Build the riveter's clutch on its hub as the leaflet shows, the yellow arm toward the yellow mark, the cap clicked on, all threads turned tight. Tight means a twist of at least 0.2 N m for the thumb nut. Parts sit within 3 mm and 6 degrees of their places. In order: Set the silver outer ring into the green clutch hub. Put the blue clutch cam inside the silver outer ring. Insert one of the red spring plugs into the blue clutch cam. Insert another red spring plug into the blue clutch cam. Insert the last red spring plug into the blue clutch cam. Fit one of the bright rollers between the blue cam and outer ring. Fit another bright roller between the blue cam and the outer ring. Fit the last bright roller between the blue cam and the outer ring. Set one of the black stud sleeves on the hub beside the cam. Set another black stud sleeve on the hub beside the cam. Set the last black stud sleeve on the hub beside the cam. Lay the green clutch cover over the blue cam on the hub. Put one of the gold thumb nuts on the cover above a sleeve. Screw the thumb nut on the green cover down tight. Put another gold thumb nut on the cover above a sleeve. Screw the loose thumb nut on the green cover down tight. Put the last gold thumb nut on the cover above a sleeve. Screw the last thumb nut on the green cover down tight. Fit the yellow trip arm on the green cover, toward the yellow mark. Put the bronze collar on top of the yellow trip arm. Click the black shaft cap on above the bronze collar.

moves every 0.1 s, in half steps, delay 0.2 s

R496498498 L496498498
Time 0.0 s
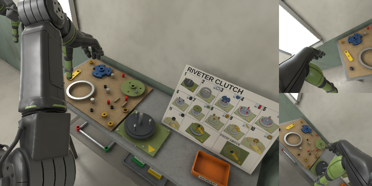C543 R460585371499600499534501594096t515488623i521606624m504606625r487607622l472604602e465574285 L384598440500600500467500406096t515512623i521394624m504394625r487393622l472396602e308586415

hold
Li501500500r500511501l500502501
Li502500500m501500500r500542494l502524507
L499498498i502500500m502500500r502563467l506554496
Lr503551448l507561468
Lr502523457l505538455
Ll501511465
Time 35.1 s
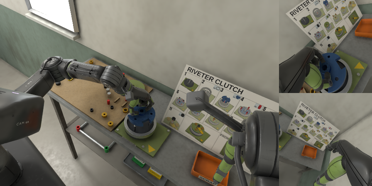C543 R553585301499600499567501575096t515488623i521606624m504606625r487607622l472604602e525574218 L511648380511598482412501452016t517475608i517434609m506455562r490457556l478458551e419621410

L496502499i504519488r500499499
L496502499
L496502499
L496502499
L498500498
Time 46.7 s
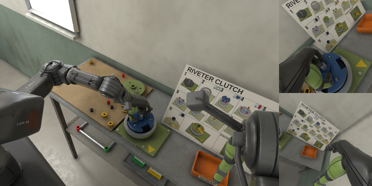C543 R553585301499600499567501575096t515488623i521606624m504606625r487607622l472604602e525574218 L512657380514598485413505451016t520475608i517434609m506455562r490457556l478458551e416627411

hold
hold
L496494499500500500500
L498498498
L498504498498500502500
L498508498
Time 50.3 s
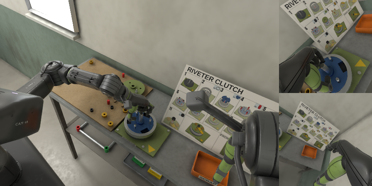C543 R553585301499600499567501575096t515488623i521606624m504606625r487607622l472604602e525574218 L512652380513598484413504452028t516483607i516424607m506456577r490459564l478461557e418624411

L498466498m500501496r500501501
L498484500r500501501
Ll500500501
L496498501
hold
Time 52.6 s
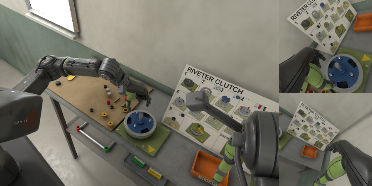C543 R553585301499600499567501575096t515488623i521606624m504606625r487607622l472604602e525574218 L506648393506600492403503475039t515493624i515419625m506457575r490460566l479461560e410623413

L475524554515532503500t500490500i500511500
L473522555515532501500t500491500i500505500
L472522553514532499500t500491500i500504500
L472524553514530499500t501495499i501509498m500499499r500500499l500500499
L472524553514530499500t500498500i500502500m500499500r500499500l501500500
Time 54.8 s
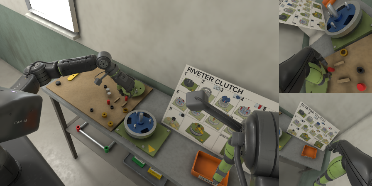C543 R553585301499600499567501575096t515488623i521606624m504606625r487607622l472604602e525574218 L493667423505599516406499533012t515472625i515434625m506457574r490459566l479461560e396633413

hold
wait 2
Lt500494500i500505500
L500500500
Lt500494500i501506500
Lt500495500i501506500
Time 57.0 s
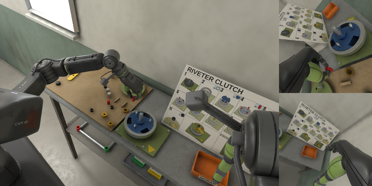C543 R553585301499600499567501575096t515488623i521606624m504606625r487607622l472604602e525574218 L506655407506599516408499539001t515465624i516442625m506456565r490459558l479459552e410626412

L557480423500506500500
L545492440500506498500
L527506462r500499499
L510508481498502500500
L501504494
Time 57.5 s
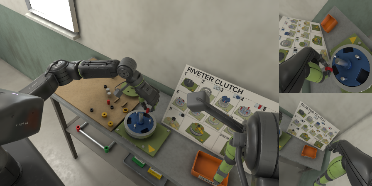C543 R553585300499600499567501575096t515488623i521606624m504606625r487607622l472604602e525574218 L520653389506599516410499544002t515465624i516442625m507455563r490458557l478458551e425624408

L498502500500502498500
hold
hold
hold
L496498499
L494498501497500496500
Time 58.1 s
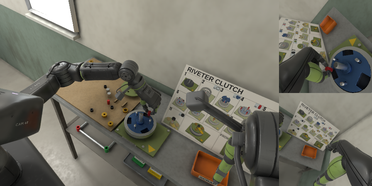C543 R553585300499600499567501575096t515488623i521606624m504606625r487607622l472604602e525574218 L521654388507599515411499545002t515465624i516442625m507455563r490458556l478458551e426625408

L495498503496500493500
L494500501496500493500
L494502501
L494504501498500498500
L496506501
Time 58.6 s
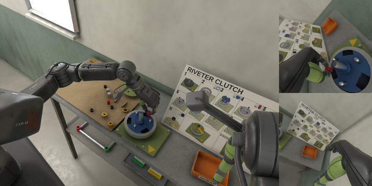C543 R553585301499600499567501575096t515488623i521606624m504606625r487607622l472604602e525574218 L520654389511599513411504545002t515465624i516442625m507455563r490458556l478458551e423627409

L498508500
L498508500
L498508498
L496508499e496500501
L496508499e496500501
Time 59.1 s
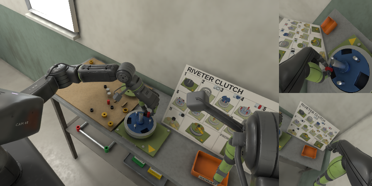C543 R553585300499600499567501575096t515488623i521606624m504606625r487607622l472604602e525574218 L520657389511599512411505545002t515465624i516442625m507455563r490458556l478458551e423629409

L498508498e498502500
L498508498
L498504498
L497500496
hold
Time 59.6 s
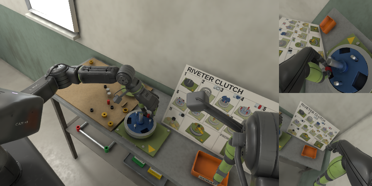C543 R553585300499600499567501575096t515488623i521606624m504606625r487607622l472604602e525574218 L520660388511599512411505545002t515465624i516442625m507455563r490458556l478458551e423629409

L498498498
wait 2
Lt501493498i501506498
L498498498500498500500t500499500i500501500
Lt500502500i500498500
Lt500504500i499496500
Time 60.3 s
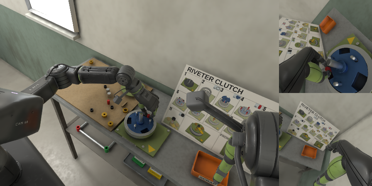C543 R553585301499600499567501575096t515488623i521606624m504606625r487607622l472604602e525574218 L520660388511599512411505545002t515465624i516441625m507455563r490458556l478458551e423629409

Lt500506500i499493500m500500502r500501502l500501501
L496496501t500506500i499493500m500499504r500503503l500502504
L496482501t501503500m500500505r500502506l500501503
L495470503i500499500m500502508r500501504l501501506
L476470511502502500500m500502506r500500503
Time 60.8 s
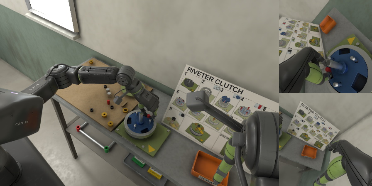C543 R553585301499600499567501575096t515488623i521606624m504606625r487607622l472604602e525574218 L520658388511599512410505544014t515473624i515433625m507455566r490460560l478460554e423629409

L452476524r500500502l501501504
L432492537m500500502r500500502
L419506543500500502500m500500502r500500502
L413512545r500500502
L415512544501500504500e418500509
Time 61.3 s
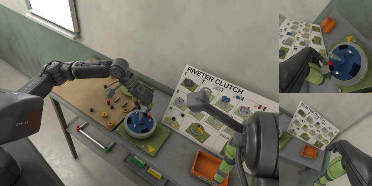C543 R553585300499600499567501575096t515488623i521606624m504606625r487607622l472604602e525574218 L509655394511598513411504545013t515473624i515433626m507457573r490460564l479461559e410628412

L415512544
L415512544502500502500
L415512544502500502500
L419512543501500504500
L430510537
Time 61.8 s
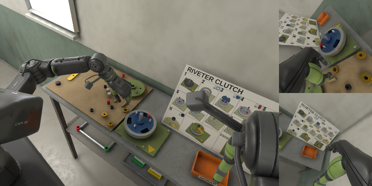C543 R553585301499600499567501575096t515488623i521606624m504606625r487607622l472604602e525574218 L485658407510598515411502545013t515473624i515433626m507457574r490460565l479461559e386630413

L447506528500500502500
L467504517
L484502510
hold
hold
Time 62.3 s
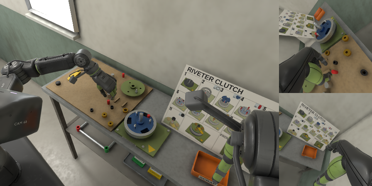C543 R553584301499600499567501575096t515488623i521606624m504606625r487607622l472604602e525574218 L471661415508598516411500545013t515473624i515433626m507457574r490460565l479461559e375630410

hold
L498498498
hold
L500504500
L500510500
L500518500
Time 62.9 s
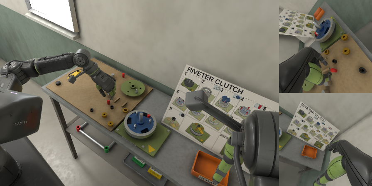C543 R553585301499600499567501575096t515488623i521606624m504606625r487607622l472604602e525574218 L470661415508598515411500545013t515473624i515433626m507457574r490460565l479461559e375630410

L498524500
L498522500
L500518500
L500512500
L500506498
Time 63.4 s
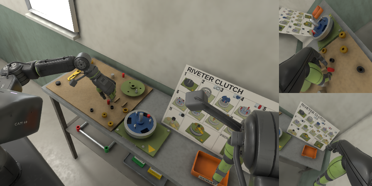C543 R553585301499600499567501575096t515488623i521606624m504606625r487607622l472604602e525574218 L470667415508599515411500545013t515473624i515433626m507457574r490460565l479461559e374632410

L498502498
hold
hold
hold
L500498500
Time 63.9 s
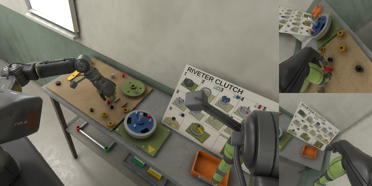C543 R553585301499600499567501575096t515488623i521606624m504606625r487607622l472604602e525574218 L470668415508598515411500545013t515473624i515433626m507457574r490460565l479461559e374633410

Lt500495500i501506500
L500500500
L502500500i500506500
Lt499496500i500506500
Lt499496500i500506500
Lt500498500
Lt501495498i501505498
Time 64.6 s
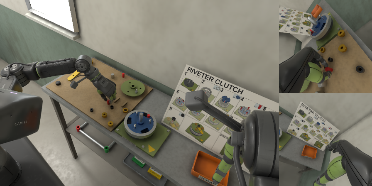C543 R553585301499600499567501575096t515488623i521606624m504606625r487607622l472604602e525574218 L471669415508598515411500545003t515467625i516441626m507457574r490460565l479461559e375633410

Lt502490497i502509496m500500497r500499498l500500498
Lt501486495i502512495r500500497
Lt501487496m500500497r500500497l501500497
L498496500i502513496m500500497r500500497
L498484500500498502500m500500497r500500497l501499497
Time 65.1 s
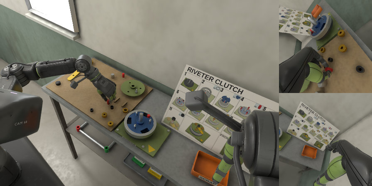C543 R553585301499600499567501575096t515488623i521606624m504606625r487607622l472604602e525574218 L471669415508598515411500545001t515466624i516443625m507457571r490460563l479461557e375633410

L503468495500496500500m500500497r500500497e503480504
L520460477502490500500e516480507
L538458457502482500500t502487496m500500497r500499497l500500498e531482510
L553458442500478500500e550486512
L560458434500476500500e566484513
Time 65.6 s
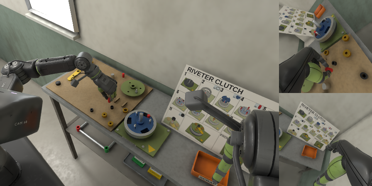C543 R553584301499600499567501575096t515488623i521606624m504606625r487607622l472604602e525574218 L475661410506598517407500538001t515466624i516443626m507456567r490460559l479460554e378629411

L561460432500474500500m500500497r499499498l500499498e574478511
L561460430500474500500
L561458430500476500500
L561460430500478500500m500499499r500498499l500499499
L561460432502480500500
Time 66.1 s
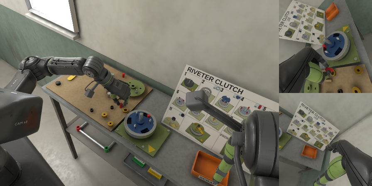C543 R553585301499600499567501575096t515488623i521606624m504606625r487607622l472604602e525574218 L492650392502598518401499515001t515466624i516443626m507456563r490459556l478459551e400623414

L561460432502482500500
L561464430500482498500
L559474432500480498500e591462465
L548512445500476500500
L533550460500476500500
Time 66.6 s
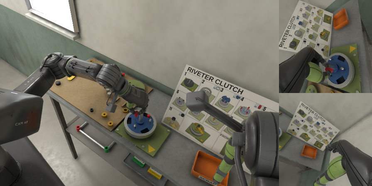C543 R553585300499600499567501575096t515488623i521606624m504606625r487607622l472604602e525574218 L510641373498598518400499496002t516466624i516443626m507455563r490457555l478458551e427613407

L516562478500482498500
L503550493502488498500
L496530499
L496512501500498500500
hold
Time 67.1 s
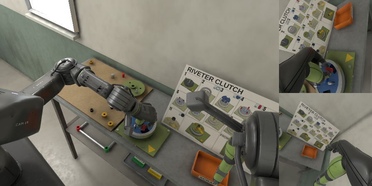C543 R553585301499600499567501575096t515488623i521606624m504606625r487607622l472604602e525574218 L514654368496598518402499481002t516466624i516443626m507455563r490457555l478458551e435618404

hold
L498498498
hold
hold
L496498501502500498500
L496498499503500493500
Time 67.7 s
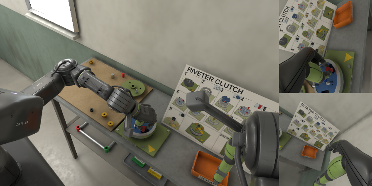C543 R553585300499600499567501575096t515488623i521606624m504606625r487607622l472604602e525574218 L515654367496598518402499481002t516466624i516443626m507455563r490457555l478458551e435618404

L496498499503500493500
L498498498503500493500
L498502498
L496506501502500498500
L496508501
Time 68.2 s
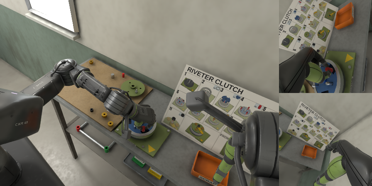C543 R553585300499600499567501575096t515488623i521606624m504606625r487607622l472604602e525574218 L515655367501598520402505480002t516466624i516443626m507455563r490457555l478458551e434619404

L498510500
L498510500
L496508501
L496508501
L496508501
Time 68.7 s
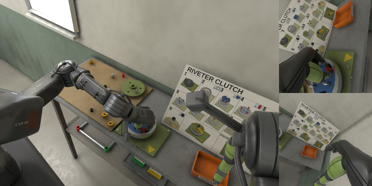C543 R553585300499600499567501575096t515488623i521606624m504606625r487607622l472604602e525574218 L514658367501598521402505481002t516466624i516443626m507455563r490457555l478458551e434621404

L496508499
L496506499
L496504501
L494502501
L498500500
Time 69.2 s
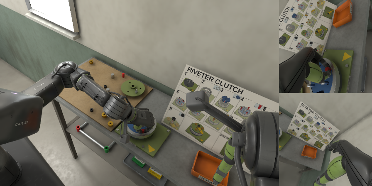C543 R553585300499600499567501575096t515488623i521606624m504606625r487607622l472604602e525574218 L514660367501598521402505481002t516466624i516443626m507455563r490457555l478458551e433622405

hold
hold
Lt503488496i502513495
hold
hold
L498502500t502493498i501508497
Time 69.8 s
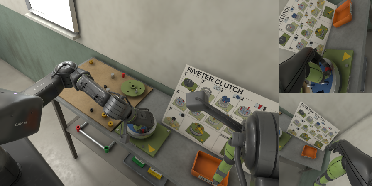C543 R553585300499600499567501575096t515488623i521606624m504606625r487607622l472604602e525574218 L514660367501598521402505480002t516466624i516443626m507455563r490457555l478458551e433622404

Lt500499500i500501500
Lt500502500i500498500
Lt500504500i500497500
Lt500508500i499492499m500500502r500501501l500501501
L496498501t500509500i499492499r500501502l501503503
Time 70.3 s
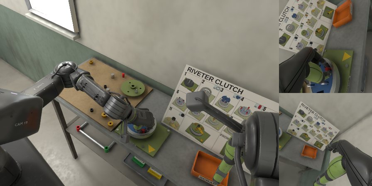C543 R553585300499600499567501575096t515488623i521606624m504606625r487607622l472604602e525574218 L514660367501598521402505480004t515467624i516440626m507455563r490457555l478458551e433622404

L496484501500498500500t500510501i499495500m500501507r500501505l500501504
L498466500500496500500t500508501m499501504r500501504l500501503
L498442500498488498500t500500501i500501500m499500505r500501506l501500506
L497428505495476497500t500496500m499499504r500501505
L492434520493470497500r500501505
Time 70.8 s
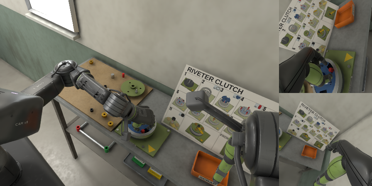C543 R553585301499600499567501575096t515488623i521606624m504606625r487607622l472604602e525574218 L514653368500598520403505476018t515477625i515433626m506456569r490459561l478461556e434619404

L486452542493466497500m500500502r500500502
L480480570495464497500m500500502r500500501
L475504587495466497500e459504521
L471516596493466497500m500500502e454508522
L471518596493466497500
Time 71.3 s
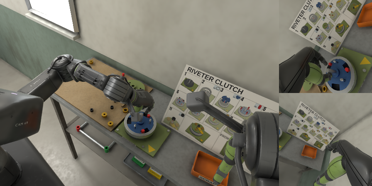C543 R553585300499600499567501575096t515488623i521606624m504606625r487607622l472604602e525574218 L510644381498599514416506446013t515473624i515433625m506456573r490460566l479461559e430614406

L473518594495466495500
L473518594495466497500
L473516594493466497500
L471516594493466497500
L472514590497466495500
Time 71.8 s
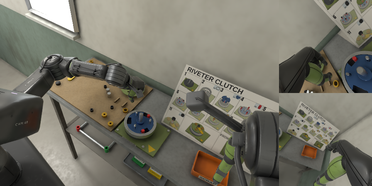C543 R553585300499600499567501575096t515488623i521606624m504606625r487607622l472604602e525574218 L503649408498600506438503422013t515473624i515433625m506456574r490460566l479461559e418619411

L472514583499466494500e477508507
L475514577499464494500e482502502
L477512574498464492500
L476514572498466492500
L476512572499466494500
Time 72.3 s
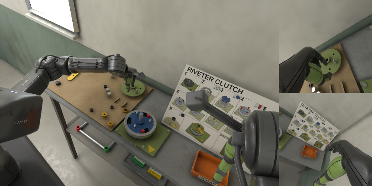C543 R553585301499600499567501575096t515488623i521606624m504606625r487607622l472604602e525574218 L496654433503600502471503404013t515473624i515433625m506456574r490460566l479461559e412621412

L476512572499466494500
L476512570500466492500
L476512570500466492500
L476512572498466492500
L476512572499466494500
